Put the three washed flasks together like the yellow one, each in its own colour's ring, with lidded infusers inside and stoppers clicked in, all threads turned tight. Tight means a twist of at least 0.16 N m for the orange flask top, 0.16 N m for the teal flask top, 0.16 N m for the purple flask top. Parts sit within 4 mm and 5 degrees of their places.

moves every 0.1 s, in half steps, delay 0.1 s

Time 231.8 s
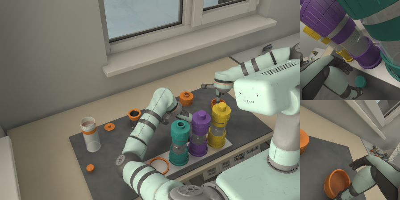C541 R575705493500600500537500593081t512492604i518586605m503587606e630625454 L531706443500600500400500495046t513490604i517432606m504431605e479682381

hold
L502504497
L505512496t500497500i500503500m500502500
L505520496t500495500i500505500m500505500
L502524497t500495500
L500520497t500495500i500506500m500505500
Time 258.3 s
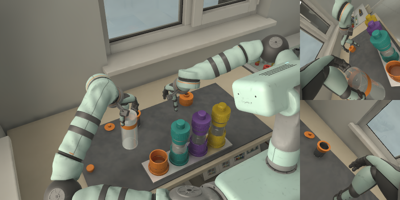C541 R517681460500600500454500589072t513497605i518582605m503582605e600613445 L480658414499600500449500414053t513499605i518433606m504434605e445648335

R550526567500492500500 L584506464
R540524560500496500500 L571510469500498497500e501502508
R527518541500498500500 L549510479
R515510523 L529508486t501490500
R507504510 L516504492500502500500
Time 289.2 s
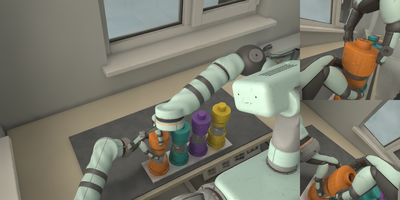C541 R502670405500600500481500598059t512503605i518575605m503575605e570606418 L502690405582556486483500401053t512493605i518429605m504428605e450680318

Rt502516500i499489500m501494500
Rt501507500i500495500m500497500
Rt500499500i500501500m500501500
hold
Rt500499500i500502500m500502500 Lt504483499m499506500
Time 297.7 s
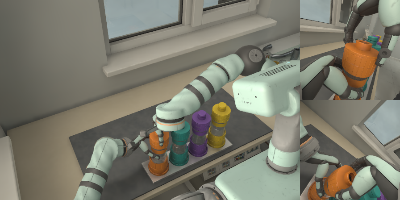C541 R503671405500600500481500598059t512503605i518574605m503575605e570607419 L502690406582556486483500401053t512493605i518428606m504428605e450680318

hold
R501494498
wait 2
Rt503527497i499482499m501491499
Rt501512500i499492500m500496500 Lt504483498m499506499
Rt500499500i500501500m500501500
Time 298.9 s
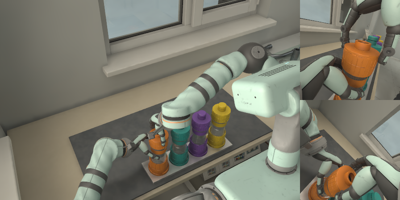C541 R502671405500600500453500588064t512501604i518577605m503578605e574607425 L502690405582556486483500401052t513493605i518428605m503428605e450680318

R503498500500392500500t501495500i500506500
R503498500498392499500
R504498498498398499500
R501496498499410502500t500503500i500496500m501497500 Lt501483498m500505500
R500498500499446502500t500505500i500494500m501495500
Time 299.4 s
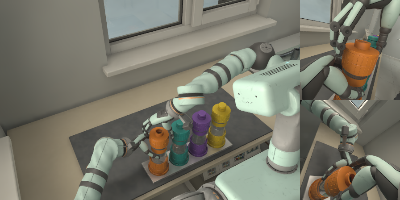C541 R503671405501600501400501507077t513494604i518584605m503584605e588619443 L502690406582556486483500401052t514493605i518428606m503428605e450680317

Rt500505500i500494500
Rt500505500i500495500m500495500
R504498498t500499500i500494500m500495500
Ri500494500m500495500
R503498500499506502500i500494500m500495500
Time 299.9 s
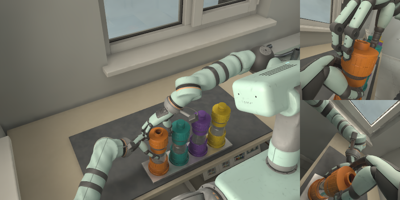C541 R502671405500600501401500484064t513499604i518575605m504577605e590623445 L502690405582556486483500401052t513493604i518428605m503427605e450680317

R503498500500540500500i500500501m500495500
R504498498498576499500i500501500m500495500e480464473
R504496498500596500500t500506501i500496500m500499500 Lt500484498m500507499
R504496498502606501500t500517501i500488499m500495499
R501496498502608501500t501527499i499482498m500492498
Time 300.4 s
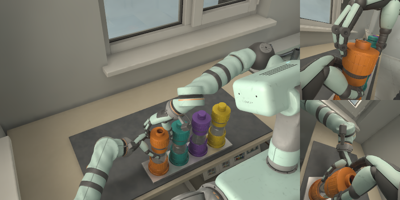C541 R502671405501600499405501532062t513498604i518572605m504573605e585615440 L502690405582556486483500401052t514492604i518428606m503427605e450680318

R501496498503608500500t501529498i499481497m500489498
R503496500501604498500i499481497m500488498
R504494498502590501500t501521500i499485499m500491499e448500439
R506494499502554501500t500507501i500495500m500497500
R506496499500520500500t500499500i500501500m500501500
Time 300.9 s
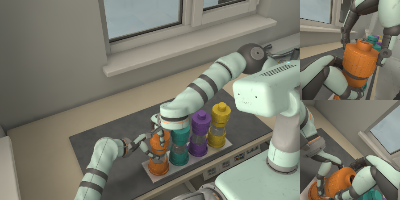C541 R502671405500600500473500596058t513501605i518571605m504573605e571608420 L502690405582556486483500401053t512493604i518428606m503428605e450680318

R506496499t500499500i500501500m500501500
R504496498501494498500t500498500i500502500m500502500
R502496497501460498500t500497500i500501500m500502500
R504496498500424500500t500494500i499506500m500507500 L500498500500500500500
R506496499499402502500i499510500m500508500e553524577
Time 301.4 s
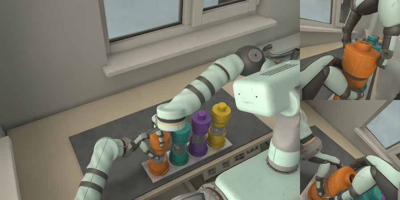C541 R502671405501600500469500595065t512498605i518575605m504576606e571608421 L502690405582556486483500401053t512493604i518429606m503428605e450680318

R504496501499394502500t500498500i499510499 L504496501
R504498501498392499500t500501500i500504500m500502500
R503498500498392499500i500499500
R501498498499398502500
R501496498499412502500t500501500i500497500m500498500e526560540
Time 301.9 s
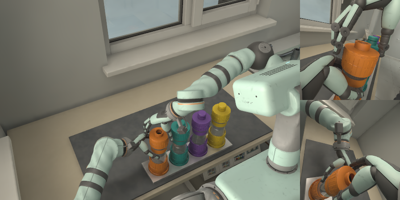C541 R502671405501600500403501526077t512495605i518585605m504584606e586617441 L502690406582556486483500401053t512493604i518428606m503428605e450680318

R502498501499446502500t500504500i500495500m500496500
hold
Rt500503500i500496500m500496500
Rt500503500i500496500m500496500 Lt503483499m501506500
Rt500503500i500496500m500496500
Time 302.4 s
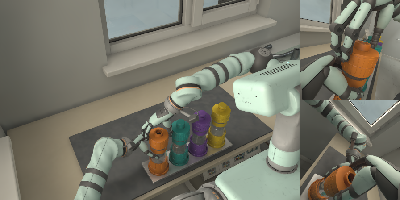C541 R502671405500600500401500483067t513499605i517578606m504580606e589625446 L502690405582556486483500401053t512493604i518428606m503428605e450680317

R503498500500506500500t500503500i500496500m500495500
R504498498500540500500t500498500i500496500m500495500
R504498498500576500500i500501500m500499500
R504496498500596500500t501511500i500495500m500498499
R502496497500606500500t502524500i500488500m500495499
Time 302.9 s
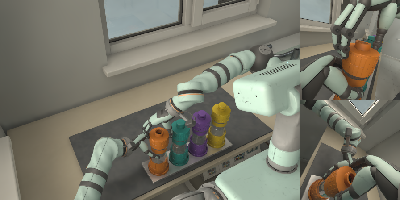C541 R502671405500600500401500513064t512498605i518574605m504575606e588620443 L502690406582556486483500401053t513493605i518428606m504428606e450680318

R501496498501610498500t502530498i500482499m500490499
R503496500503610500500t502527498i499481499m500489499
R503496500502604501500i499480498m500488498
R504496498502592501500t502520499i499485499m500491499e445496432
R504496498503556500500t501507500i500495500m500497500
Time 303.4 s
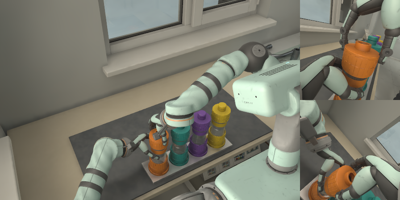C541 R502671405500600499457501590059t511503605i518574606m503575605e573608424 L502690405582556486483500401053t512493605i518429606m504428606e450680318

Rt500499500i500501500m500501500
R506494499500504500500t500499500i500502500m500502500
R506494499500494500500t500499500i500502500m500502500
R503496500500460500500t500498500i500502500m500502500
R503498500500424500500t500495500i500507500m500507500
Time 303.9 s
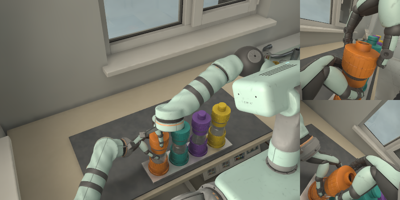C541 R502671405501600500479500598064t511500605i518577605m503578605e570608419 L502690406582556486483500401053t512493605i518429606m504428606e450680318

R504498498499404502500t501496500i500507500
R506496499499396502500t501497500m500504500e557536579
R504496501500392500500t501499500i500501500
R503498500498392499500
R501498498497398500500
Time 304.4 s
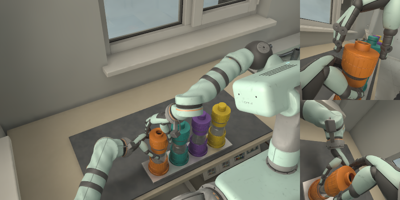C541 R502671405501600501411500545076t512496605i518584605m503584605e583614437 L502690406582556486483500401053t513493605i518429606m504428606e450680318

R501496498499410502500t500502500i500497500m500498500
R502498501499446502500t500504500i500495500m500496500
Rt500504500m500496500
Rt500504500i500496500m500495500
R502498497500500500500t500504500i500496500m500495500
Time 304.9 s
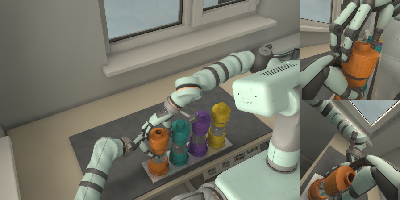C541 R502671405500600500401500483069t512499605i518579606m503581605e590623446 L502690406582556486483500401053t513493605i518429606m504428606e450680317

Rt500499500i500496500m500495500
R503496500500508500500i500496500m500495500
R504496501500540500500i500496500m500495500e491484491
R504498498500576500500i500496500m500495500
R502498497500596500500t500501500i499500500m500500499
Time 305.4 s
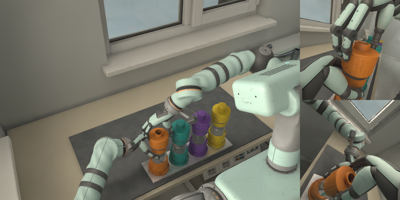C541 R502671405501600500400501496064t512498605i518574605m503574605e589622445 L502690406582556486483500401053t513493605i518428606m504428606e450680318

R502496497502606501500t501512501i499494500m500497499
R503496500502610501500t501523500i499488499m500493499
R503496500502608501500t502529499i499482499m500490499e438470424
R503496500503604500500i499482498
R506496499501590498500t501527498i499481498m501488499
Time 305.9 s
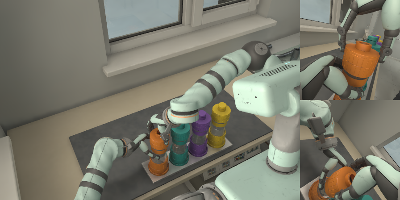C541 R502671405500600499441500581059t512502605i518572605m503574605e576609428 L502690405582556486483500401053t513493605i518428606m504428606e450680318

R504496498500554500500m501488498
R504496498502520501500
hold
hold
Rt501520499i499486499m500491499
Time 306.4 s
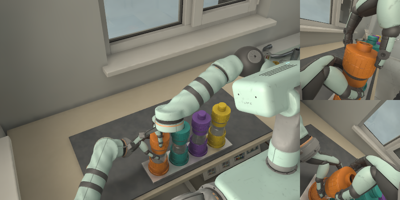C541 R502672405500600500482500598058t512502605i518572606m503574605e569608419 L502690405582556486483500401053t513493605i518429606m504428606e450680318

Rt500507500i500495500m500497500
Rt500499500i500501500m500501500
R504496498500492500500t500499500i500501500m500501500
R503496500500460500500t500498500i500501500m500502500
R504496501500424500500t500498500i500501500m500502500
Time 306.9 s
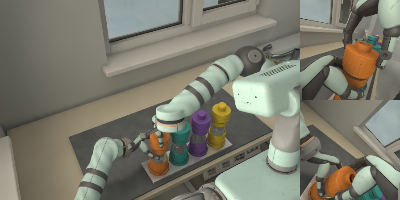C541 R502672405500600500475500597062t512500605i518575606m503576606e570608419 L502690405582556486483500401053t513493605i518429606m504428606e450680318

R506496499500404500500t500494500i500506500m500507500e552524576
R506498499498396499500t500494500i500509500m500507500
R503498500498392499500i499509500
R503496500500392500500t501500500i499503500
R503496500499398502500
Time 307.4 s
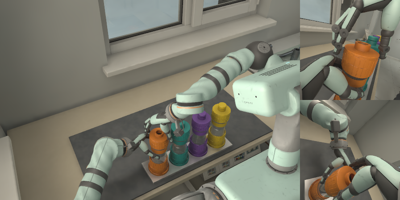C541 R502671405501600501407501536078t512494605i518586605m503583606e583614437 L502690406582556486483500401053t513493605i518429606m504428606e450680318

R503498500497410500500t500502500i500499500m500498500
R502498501497448500500t500504500i500500499m500496500
R500498500499484502500t500504500
Rt500504500m500496500
R504498498500500500500t500503500m500496500
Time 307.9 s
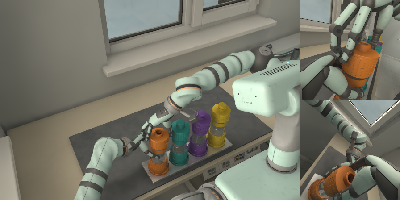C541 R502672405500600500401500484069t513498605i517580607m503580606e590623446 L502690406582556486483500401053t513493605i518429606m504428606e450680317

Rt500499500m500496500
R504498498500506500500i501508498m500495500
R504498498500540500500m500495500e488484489
R504496498500576500500m500495500
R501496498500596500500t500505500i500499500m500499499
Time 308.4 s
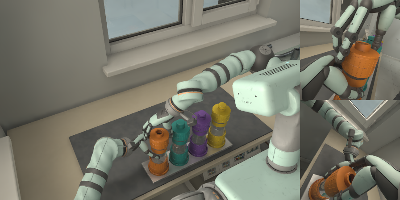C541 R502672405500600500400500504070t513497605i518586605m503574606e589622445 L502690406582556486483500401053t513493605i518429606m504428606e450680318

R501496498500606500500t500516501i499490502m500496499
R503496500502610501500t501526500i499484503m500492499
R503496500503610500500t501526499i499484502m500489498e439466423
R503496500503604500500t501524498i500487501m500485498
R503496500503590500500i500489501e447498436
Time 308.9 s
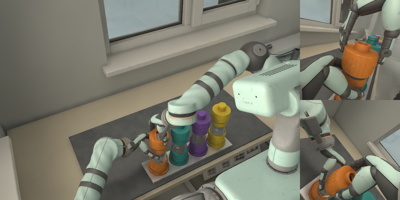C541 R502672405501600499450501586059t513504605i517577607m503576605e576609428 L502690405582556486483500401053t513493605i518428606m504428606e450680318

R504496498502554501500
R506496499502520501500
hold
hold
hold
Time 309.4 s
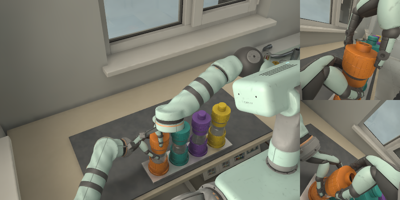C541 R502672405500600500481500598059t512504605i518576608m503575605e569609419 L502690405582556486483500401053t513493605i518429606m504428606e450680318

R501496498
Rt501512500i499495500m500492499
Rt500501500i500499500m500500501
Rt500499500i500501500m500501500
Rt500499500i500502500m500502500
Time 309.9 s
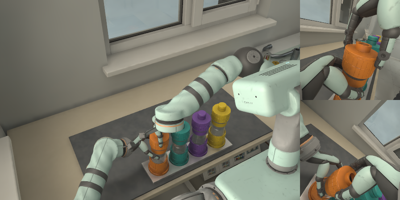C541 R502672405500600500481500598062t512503605i518577607m503576606e569609419 L502690405582556486483500401053t513493605i518429606m504428606e450680318

R503496500500478500500t500498501i500502500m500502500
R503496500500438500500m500501500
R504498501500410500500e546520570
R506498499500398500500m500502500
R504498501497392500500t500500499
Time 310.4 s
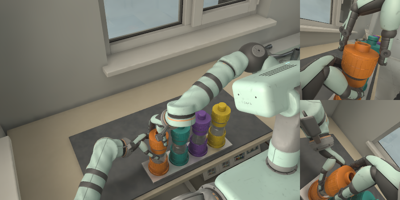C541 R502672405501600501436500577067t512500606i518580607m503578606e575610428 L502690405582556486483500401053t513493605i518428606m504428606e450680318

R503496500497390500500
R503496500500394500500t500494498i500505498m501501499
R501498498500400500500t500501500i500503499m501501499e534560546
R501498498497424500500t500512501i499496500m500494499
R503496500497466500500t500501500i500505499m500498500
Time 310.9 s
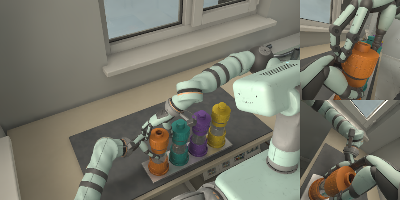C541 R502672405501600501401501490069t513498605i518580607m504580605e588622445 L502690406582556486483500401053t513493605i518428606m504428606e450680317

R503498500499492502500t500497499m500495500
Ri501508498m500495500
hold
Ri500503499m500495500
R503496500500514500500t500508501i500497501m500498500
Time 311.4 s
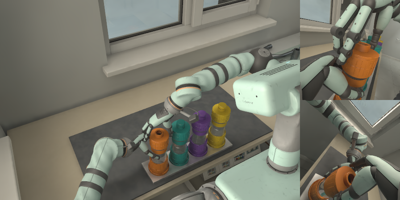C541 R502672405500600500402500481070t513497604i518586605m503573605e589625446 L502690405582556486483500401053t513493605i518428606m504428606e450680317

R503496500500536500500t500519501i499489503m500495500
R504498498500562500500t501529499i499483503m500492499
R504498498500586500500t503527499i499485502m500489498
R504496498500590500500i500489501m500484497
R503496500500576500500t505524498
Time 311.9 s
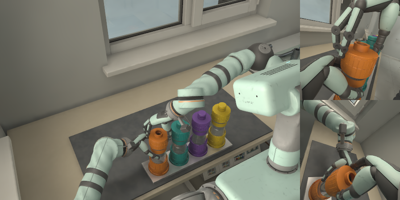C541 R502672405500600500406500533060t510504605i517576608m504576605e586618441 L502690405582556486483500402052t512492605i518429606m504427606e450680318

R503498500502550501500t506524498
R503496500502524501500t507524498i499491500 Lt504484498m499507498
Rt509524498e492506497
hold
Rt511524499i497492501m499484498 Lt506484499
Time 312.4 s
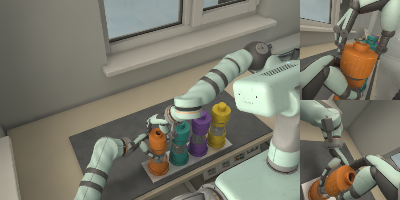C541 R502672405500600500420500560059t508504605i519575607m505576605e581613435 L502690405582555485482500402052t511492604i519429606m503427605e450680318

hold
R504496498500502500500t506512500i499496500m499492499
Rt499500500i501499500m501500500
Rt499499500i501500500m500501500 Lt503492500i499504500m500503500
Rt500498500i500501500m500502500 Lt499500500i501500500m500500501
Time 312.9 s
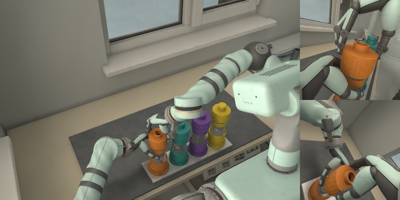C541 R502672405500600500420500560061t508503605i520577607m505577605e581613435 L502690405582556485482500402052t513493604i518429606m503428605e450680318

R502490497t501498500i500501500m500502500 Lt499501500i500499500m500499500
R502478497t501498500i500502500m500502500 Lt499501500i500499500m500498500
R504460501t500497500i500502500m500503500 L497494500t500501500i500498500m500497500
R507442505t500497500i500502500 L489486502t500502500i500497500m500497500
R513436519t502493500i499505499m500508500 L478478504t500509500i500491500m500492500
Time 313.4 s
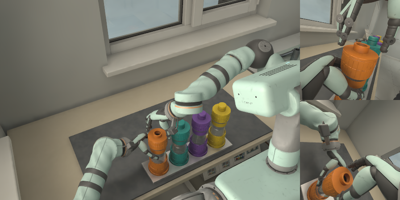C541 R502666405500600500420500560068t508499605i520580607m505580605e582611434 L501689406582555486483500401057t512495604i519427606m503425606e450680318

R527438538t503492499i499507498m499509500 L467472506t501513500i499491500m500492500
R540446560500498500500t504493499i499507498 L464470506t501508500
R551456577t503496499i499506498 L467472506
R556468586 L472476505500502503500t500492500i500505499m500506499
R557478589 L479484505501504506500t500488500i500511499m500511499
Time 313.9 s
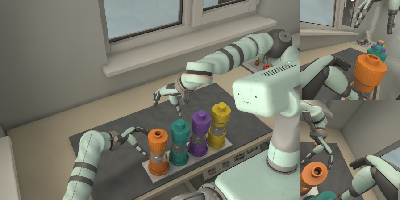C541 R512651421500600500420500560081t512491604i518587605m504590605e596605439 L491683407582556486483500401077t513506604i518417606m503417606e449675319

R559484590 L475486507502506511500t500489500i500510500m500511500
R559490590501498498500 L460482511503510520500t500490500i500505500m500505500
R559496590 L448484512506514526500t500496500i500505500m500505500
R557502592 L440488509509516529500t500500499i500501500m500501500
R555506588500500500500 L436494504510516531500t500496500i500503500m500502500
